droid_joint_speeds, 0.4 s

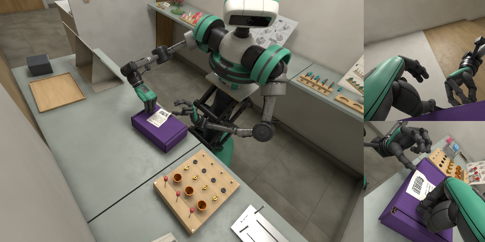R joints 57 33 -42 82 95 -88 -67, 508 -98 901, -1 14 -99, -20 97 14, 0, tips 12 41 120, 21 48 125, 3 49 124, -12 51 122, -28 53 109. L joints 33 33 -83 97 62 79 -43, 423 -11 926, 89 -43 18, 16 -8 -98, 43, tips 14 -18 125, 24 -76 125, 6 -77 125, -10 -40 66, -21 -39 59. Torso joints 239. Base. Camera 896 490 1574, -50 -47 -73, -76 65 11

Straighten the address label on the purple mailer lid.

[0.00, 0.00, 0.00, 0.00, 0.00, 0.00, 0.00, 1.00, 0.000, 0.000, 0.000, 0.000, 0.000, 0.000, 0.000, 0.000, 0.000, 0.000, 0.000, 0.000, 0.000, 0.000, 0.000, 0.11, 0.02, -0.06, -0.07, -0.09, 0.01, 0.27, 0.55, 0.000, 0.000, 0.000, 0.000, 0.000, 0.000, 0.000, 0.000, 0.000, 0.000, 0.000, 0.000, 0.000, 0.000, 0.000, -0.001, 0.000, 0.000, 0.000]
